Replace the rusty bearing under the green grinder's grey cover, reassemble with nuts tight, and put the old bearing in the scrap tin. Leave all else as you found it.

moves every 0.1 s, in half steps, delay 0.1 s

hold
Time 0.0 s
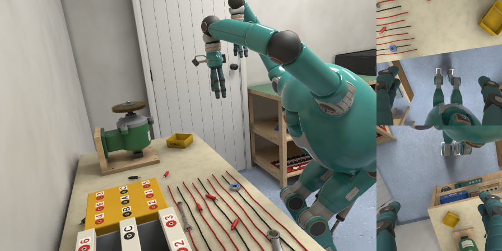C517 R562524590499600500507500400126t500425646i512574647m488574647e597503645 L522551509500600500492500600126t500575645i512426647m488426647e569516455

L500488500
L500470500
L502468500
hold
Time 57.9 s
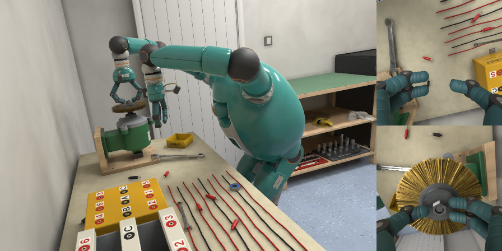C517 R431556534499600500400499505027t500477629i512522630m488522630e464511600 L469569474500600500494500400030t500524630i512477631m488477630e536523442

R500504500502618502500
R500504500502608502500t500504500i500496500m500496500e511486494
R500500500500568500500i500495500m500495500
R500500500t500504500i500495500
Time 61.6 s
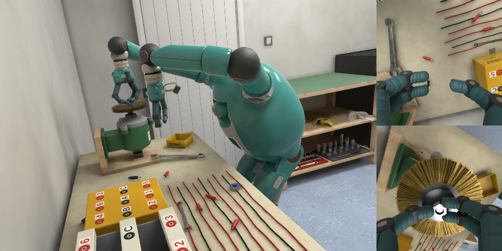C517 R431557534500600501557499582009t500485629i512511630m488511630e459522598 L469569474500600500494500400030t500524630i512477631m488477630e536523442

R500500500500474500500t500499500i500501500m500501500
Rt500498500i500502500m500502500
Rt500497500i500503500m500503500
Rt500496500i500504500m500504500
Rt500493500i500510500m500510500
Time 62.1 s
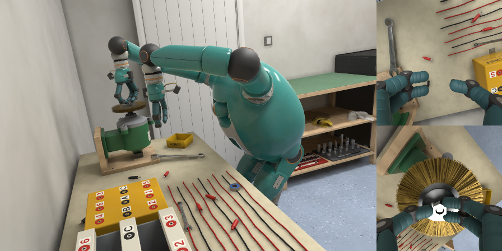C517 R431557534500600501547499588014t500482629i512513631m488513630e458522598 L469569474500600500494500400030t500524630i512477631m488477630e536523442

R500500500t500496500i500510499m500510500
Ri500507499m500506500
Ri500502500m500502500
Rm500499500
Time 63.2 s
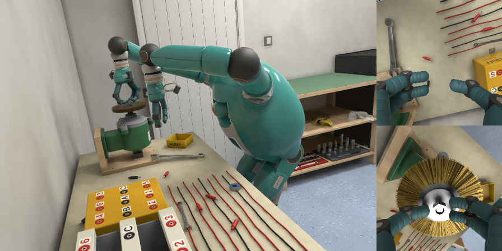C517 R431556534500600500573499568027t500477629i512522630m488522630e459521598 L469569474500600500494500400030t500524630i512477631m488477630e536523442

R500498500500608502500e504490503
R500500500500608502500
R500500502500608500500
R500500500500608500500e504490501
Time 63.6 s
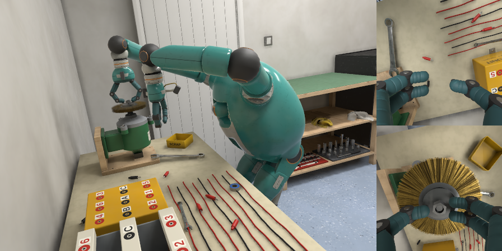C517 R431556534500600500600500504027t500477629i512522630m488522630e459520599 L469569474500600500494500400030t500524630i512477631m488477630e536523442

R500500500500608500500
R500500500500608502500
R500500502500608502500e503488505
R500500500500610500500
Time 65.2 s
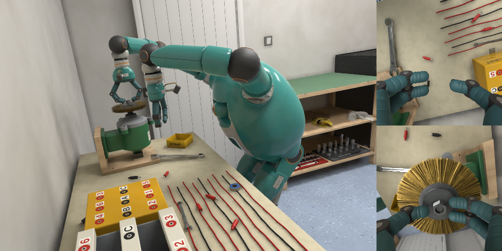C517 R431556534500600500402500518027t500477629i512522630m488522630e464511599 L469569474500600500494500400030t500524630i512477631m488477630e536523442

R500502500500610502500
R500502500502610502500
R500504500502600500500t500504500i500496500m500496500
R500502498500562500500i500495500m500495500e509492496
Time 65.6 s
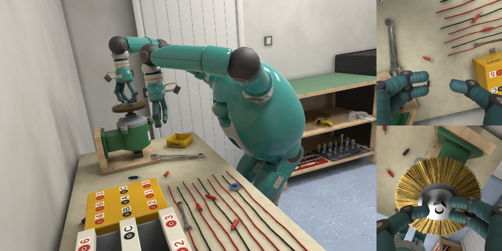C517 R431557534500600501444499583026t500478629i512521630m488521630e466508598 L469569474500600500494500400030t500524630i512477631m488477630e536523442

R500500500500524502500
Rt500503500i500495500m500495500
Ri500495500m500495500
Rt500503500i500495500m500495500
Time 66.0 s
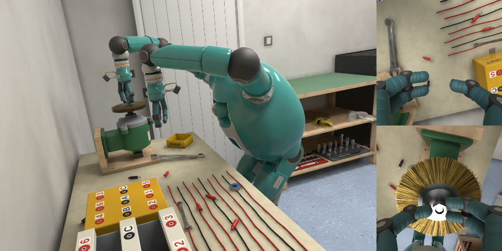C517 R431557534499600501453499588017t500482629i512516630m488516630e467507598 L469569474500600500494500400030t500524630i512477631m488477630e536523442

Rt500503500i500495500m500495500
Rt500499500i500500499m500495500
Rt500500499i500499500m500499500
Rt500503498i500497498m500498498
Rt500507497i500494498m500497497
Rt500505498i500496498m500497498
R500500498500492500500t500505498i500495498m500496498
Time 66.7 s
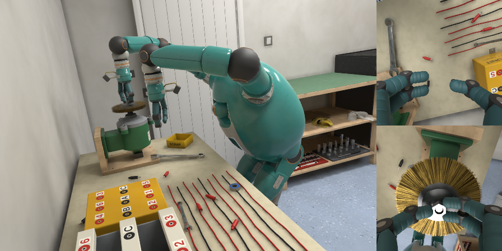C517 R431557534499600501453499588011t500484629i512513630m488512630e467507598 L469569474500600500494500400030t500524630i512477631m488477630e536523442

R500500500500454498500
R500500500500414498500m500495498
R500500500498396498500e491510506
R500500500498392498500t500505498i500495498
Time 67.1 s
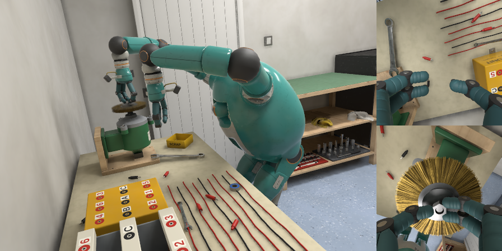C517 R431557534500600501426499568011t500484629i512512630m488512630e465509599 L469569474500600500494500400030t500524630i512477631m488477630e536523442

R500500498500392500500t500506498
R500500498500392500500t500507497i500494497m500494497e493510503
R500500500500390498500i500494497m500493497
R500500500500390498500i500493497
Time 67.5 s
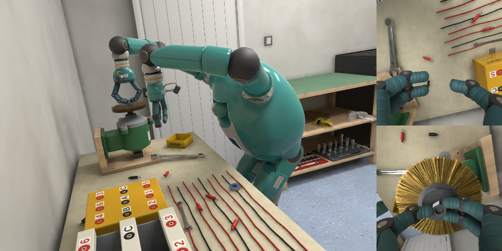C517 R431557534499600500401499483010t500485629i512512631m488512630e463512600 L469569474500600500494500400030t500524630i512477631m488477630e536523442

R500500498500392498500e495510503
R500500498500392498500
R502500498500390498500
R502500500498392498500e493510505
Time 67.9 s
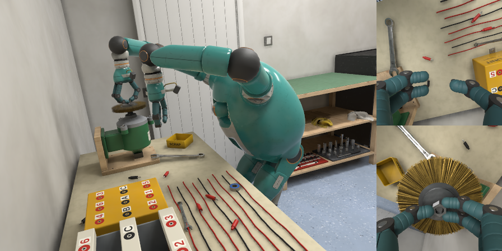C517 R431556534500600500444500417010t500484629i512512631m488512631e462515600 L469569474500600500494500400030t500524630i512477631m488477630e536523442

R502500500500392498500
R500500500500390500500
R500500498500390498500e497510495
R500500498500392498500
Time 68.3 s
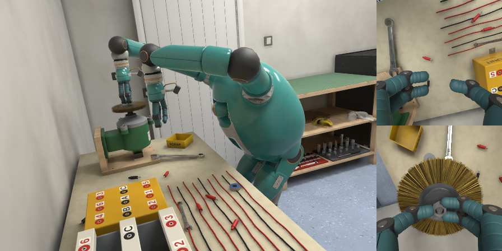C517 R431556534500600499523499403009t500485629i512511631m488511630e460517600 L469569474500600500494500400030t500524630i512477631m488477630e536523442

R500500498500392500500
R500500498500390500500e498508500
R500500500500392500500
R500500498500392500500
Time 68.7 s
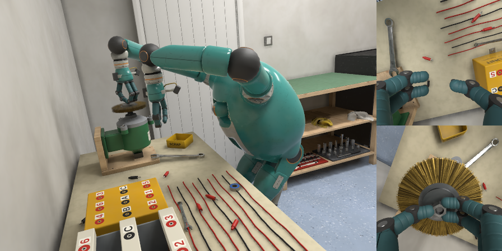C517 R431556534500600500586500449009t500485629i512511631m488511630e460519599 L469569474500600500494500400030t500524630i512477631m488477630e536523442

R500500498500390498500e501504496
R500500498500390498500
R500500498500390500500
R502500498500392500500
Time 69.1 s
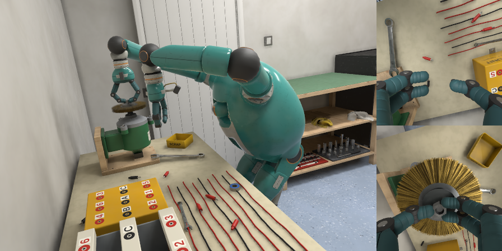C517 R431556534501600500598499518009t500485629i512511631m488511630e459520599 L469569474500600500494500400030t500524630i512477631m488477630e536523442

R502500498500392500500
R500500498500398498500t500505498i500496498m500495498e502500498
R500500500500436500500t500502499i500498499m500498499
R500500500500478500500t500499500i500501500m500501500
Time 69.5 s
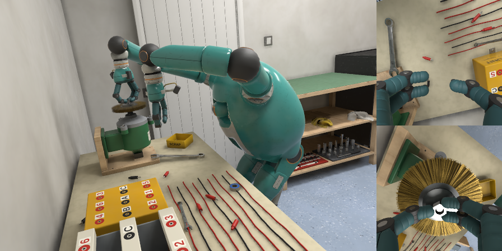C517 R431556534500600500556499583009t500485629i512511631m488511630e459521598 L469569474500600500494500400030t500524630i512477631m488477630e536523442

Rt500498500i500502500m500502500
Rt500497500i500503500m500503500
Rt500496500i500504500m500504500
Rt500493500i500510500m500511500
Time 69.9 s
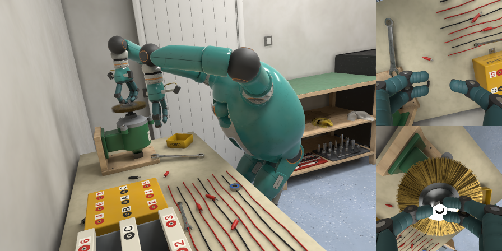C517 R431556534500600500548499588014t500482629i512514631m488513631e459521598 L469569474500600500494500400030t500524630i512477631m488477630e536523442

Rt500496500i500510499m500511499
Ri500507499m500507499
R500500500i500502500m500502500
Ri500499500
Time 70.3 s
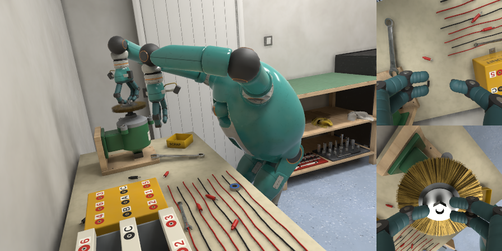C517 R431556534500600501548499588028t500477629i512522630m488522631e459521598 L469569474500600500494500400030t500524630i512477631m488477630e536523442

hold
Rm500499500
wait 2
R500498500500546500500
R500496500500594502500
R500496500500612502500
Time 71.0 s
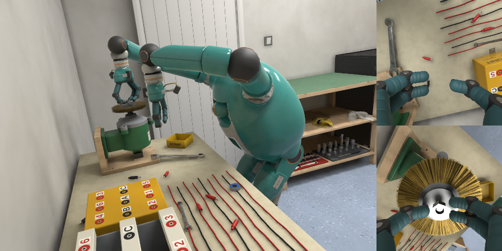C517 R431556534500600500574500567028t500477629i512522630m488522630e459521598 L469569474500600500494500400030t500524630i512477631m488477630e536523442

R500498500500614500500e504490501
R500498500500614500500
R500498502500612502500
R500500502500612500500e503490505
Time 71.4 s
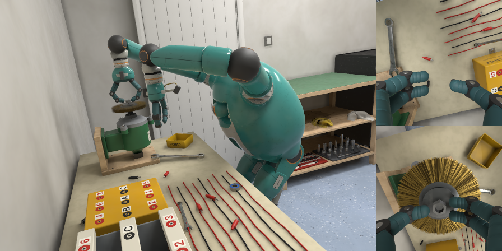C517 R431555534500600500600500499028t500477629i512522630m488522630e460519599 L469569474500600500494500400030t500524630i512477631m488477630e536523442

R500502500500614500500
R500500500500614500500
R500500500500614500500e504490503
R500498500500614502500
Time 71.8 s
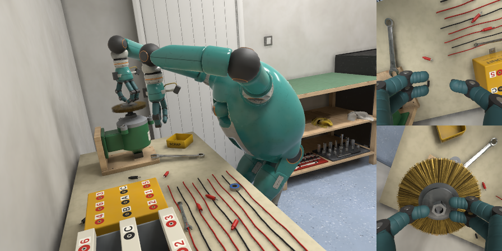C517 R431556534501600499557499418028t500477629i512522630m488522630e460517600 L469569474500600500494500400030t500524630i512477631m488477630e536523442

R502500500502614502500
R500502502500614500500e506488501
R500500500500614500500
R500498500500614502500
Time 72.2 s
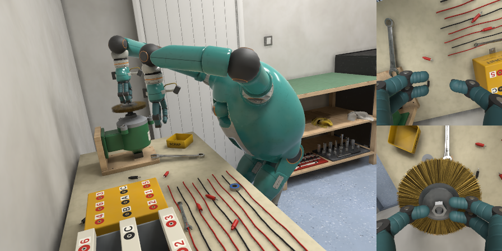C517 R431556534500600499486499401028t500477629i512522630m488522630e461515600 L469569474500600500494500400030t500524630i512477631m488477630e536523442

R502500500500614502500e506486501
R500502500500612500500
R500502500500614500500
R500504500500614502500e508484500
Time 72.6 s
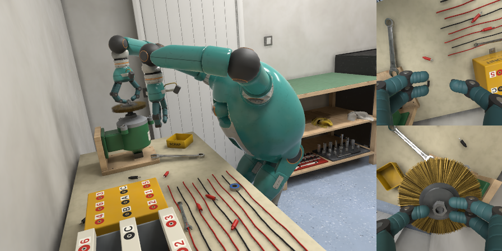C517 R431556534500600500411500454028t500477629i512522630m488522630e463513600 L469569474500600500494500400030t500524630i512477631m488477630e536523442

R500502500500606502500t500504500i500496500m500496500
R500500500500566500500i500495500m500495500
R500502500500524500500t500504500
Rt500503500i500495500m500495500
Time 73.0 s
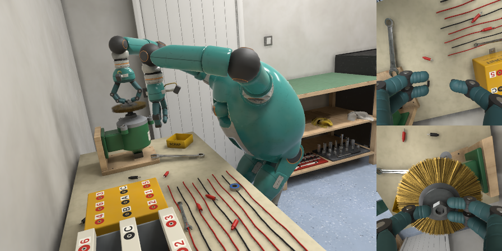C517 R431556534500600500400500503021t500480629i512519630m488519630e464511599 L469569474500600500494500400030t500524630i512477631m488477630e536523442

Ri500495500m500495500
Rt500503500i500495500m500495500
Rt500503500i500495500m500495500
Rt500504500i500501500m500499500
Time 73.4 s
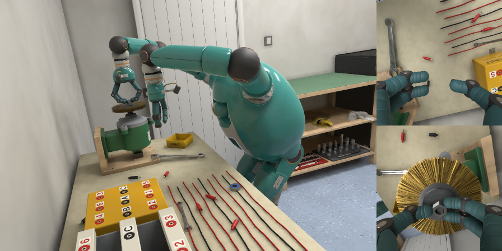C517 R431556534499600500400499504013t500483630i512513631m488513631e464511600 L469569474500600500494500400030t500524630i512477631m488477630e536523442

Rt500500499i500499499m500499499
Rt500503497i500497498m500497498
Rt500505496i500493497m500494497
Rt500506496m500494497
R500500500500492500500t500507497i500494498m500494498
R500498500500452500500
R500498500500408498500t500507497i500495498m500494498
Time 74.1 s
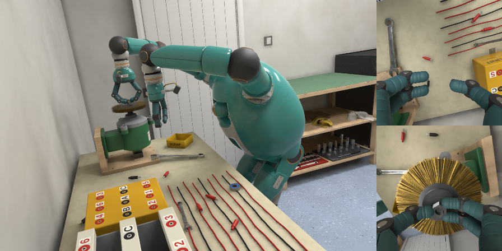C517 R431557534499600500400499501010t500484628i512511630m488512630e464511600 L469569474500600500494500400030t500524630i512477631m488477630e536523442

R500500500500388498500t500507497i500494498e494510501
R500500500500386498500i500494497m500493497
R500500500500384498500
R500500500500384498500e496510501
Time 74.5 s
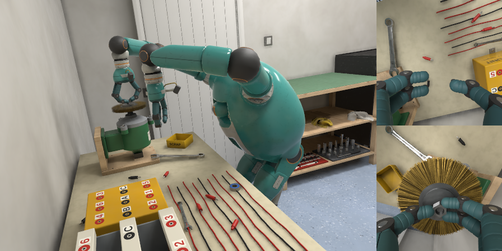C517 R431556534500600500434500425009t500485629i512511630m488511630e462514600 L469569474500600500494500400030t500524630i512477631m488477630e536523442

R500500500500384500500
R500500498500392500500
R500500498500432498500
R500500498500476498500
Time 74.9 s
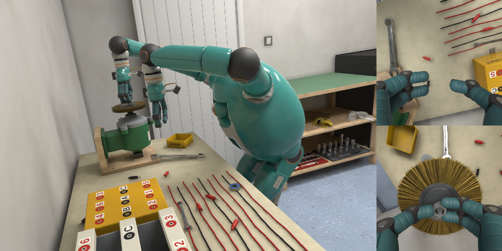C517 R431556534500600500508500400009t500485629i512511630m488511630e461517600 L469569474500600500494500400030t500524630i512477631m488477630e536523442

R500500500500496500500
hold
hold
R500500498500466500500
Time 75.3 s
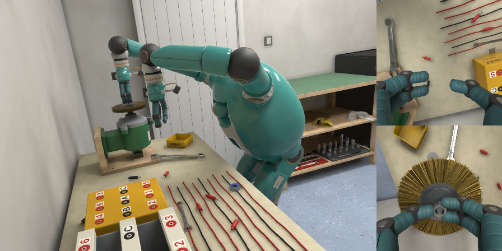C517 R431556534500600499512499401009t500485629i512511630m488511630e460517600 L469569474500600500494500400030t500524630i512477631m488477630e536523442

R500500498500432500500e500500498
R500500498500418498500i500495498m500495497
R500500498500418498500t500506497
R500500498500418500500i500496498m500495498
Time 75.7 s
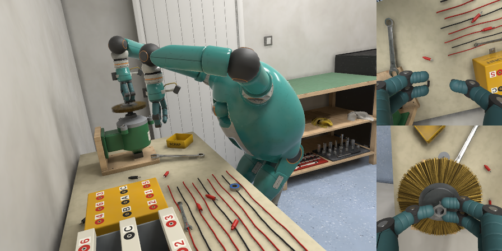C517 R431556534500600500550499414009t500485629i512511630m488511630e460517600 L469569474500600500494500400030t500524630i512477631m488477630e536523442

R500500498500418500500
R500500498500418500500e500502498
R500500498500418500500
R500500498500418500500
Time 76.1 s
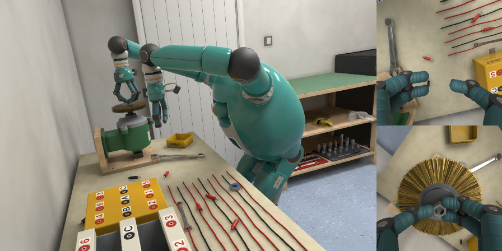C517 R431556534500600500591500458009t500485629i512511630m488511631e460519599 L469569474500600500494500400030t500524630i512477631m488477630e536523442

R500500498500418498500
R500502498500418498500e500504498
R502500498500418500500
R502500500500418500500
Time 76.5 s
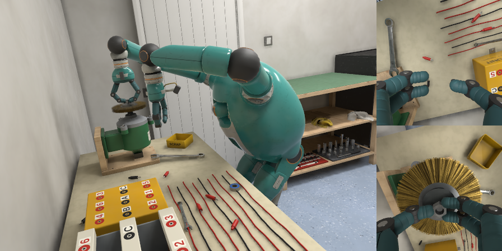C517 R431556534501600500598499518009t500485629i512511630m488511631e459520599 L469569474500600500494500400030t500524630i512477631m488477630e536523442

R500502500500424500500
R500500498500452500500
hold
hold
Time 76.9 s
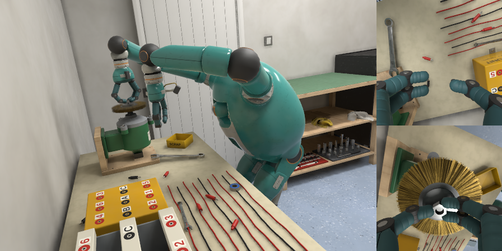C517 R431556534500600500577500564009t500485629i512511630m488511631e459522598 L469569474500600500494500400030t500524630i512477631m488477630e536523442

hold
R500498500
R500494500
R500490500
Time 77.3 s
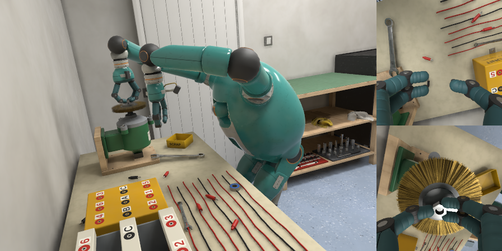C517 R431556534501600500576500565009t500485629i512511630m488511631e459521598 L469569474500600500494500400030t500524630i512477631m488477630e536523442

R500492500
R500496500
hold
hold
R500492500
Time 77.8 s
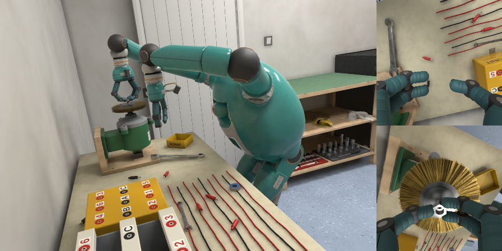C517 R431555534500600500576500565010t500485629i512511630m488511631e459521598 L469569474500600500494500400030t500524630i512477631m488477630e536523442

R500486500
R500488500
hold
hold
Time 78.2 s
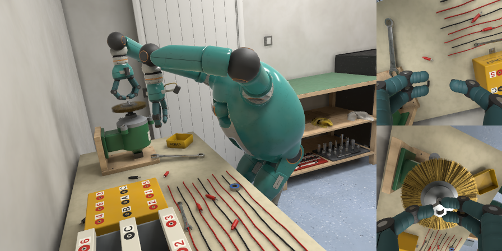C517 R431553534500600500576500565010t500485629i512511630m488511631e460520597 L469569474500600500494500400030t500524630i512477631m488477630e536523442

hold
Lt500503502i500497502m500496503
Lt500521510i500479510m500479511
Lt500549509i500449511m500449511
Lt500565498i500431498m500431498
Lt500557488i500440487m500440487
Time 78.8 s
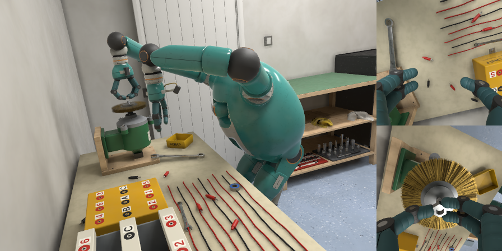C517 R431553534500600500576500565010t500485629i512511630m488511631e460520597 L469569474500600500494500400114t500565641i512434644m488434644e536523442

Li500464485m500464485
Lt500517490
hold
hold
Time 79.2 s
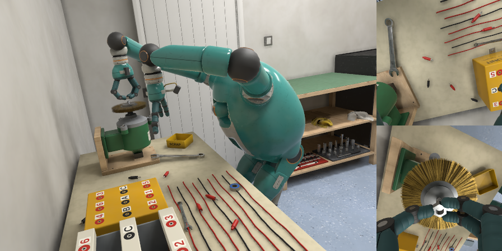C517 R431553534500600500576500565010t500485629i512511630m488511631e460520597 L469569474500600500494500400126t500601626i512398629m488398629e536523442

R510484531e493486535
R520472563e490470578
R524488591e486472607
R528518600e483494619
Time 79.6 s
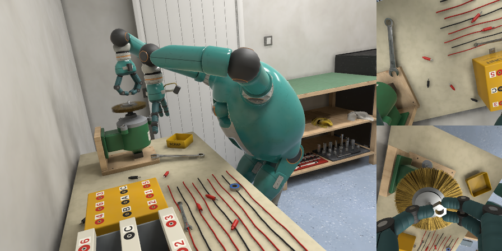C517 R434549543500600500576500565009t500485629i512511630m488511631e459517605 L469569474500600500494500400126t500602626i512398629m488398629e536523442

R527546596e482518615
R524568583e487528602
R520586563
R515600548
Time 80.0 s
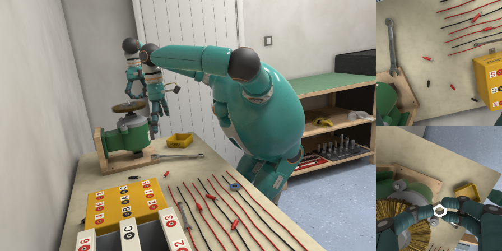C517 R440563563500600500576500564009t500485629i512511630m488511631e455521634 L469569474500600500494500400126t500602626i512398629m488398629e536523442

R511606535
R508608528m500494496
R506610520
R504612511
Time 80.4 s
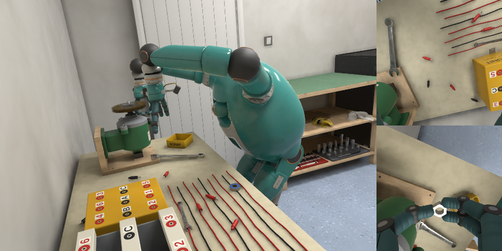C517 R442587570500600500576500564009t500485629i512511630m488511630e453532643 L469569474500600500494500400126t500602626i512398629m488398629e536523442

R504612509
R504612509e493550507
R503612507e493548503
R503604505e494548499
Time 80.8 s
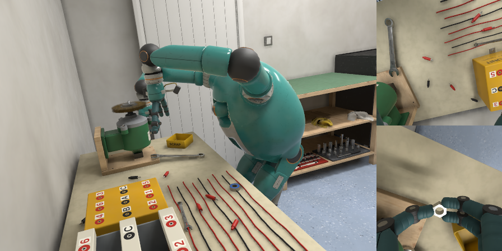C517 R442612572500600501576499564009t500485629i512511630m488511630e451544644 L469569474500600500494500400126t500602626i512398629m488398629e536523442

R502564502
R500520502
hold
R500498500
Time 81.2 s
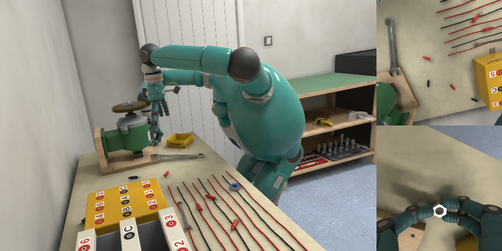C517 R442620572500600500576500564009t500485629i512511630m488511630e450548644 L469569474500600500494500400126t500602626i512398629m488398629e536523442

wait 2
R500506500
R500514500498498500500
R500516500
R498512500
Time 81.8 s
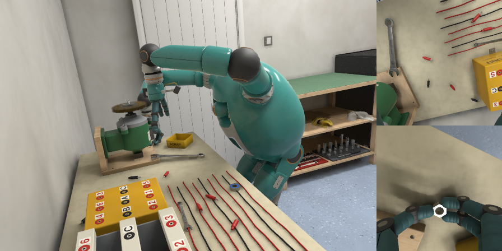C517 R442622572500600500576500565009t500485629i512511630m488511630e450549644 L469569474500600500494500400126t500602626i512398629m488398629e536523442

hold
R500504500
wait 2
Rt500503499i500498500m500497499
Rt500500501i500499500m500499500
Rt500498500i500501500m500501500
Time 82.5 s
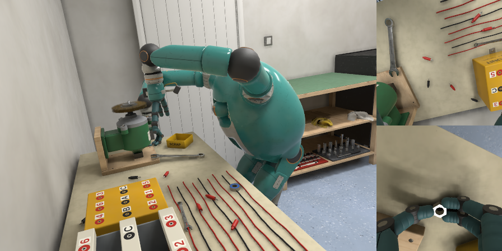C517 R442623572500600500576500565009t500485629i512511630m488511630e450550644 L469569474500600500494500400126t500602626i512398629m488398629e536523442

Rt500497500i500503500m500503500
Rt500496500i500504500m500504500
Rt500493500i500509500m500509500
Rt500492501i500510501m500510501
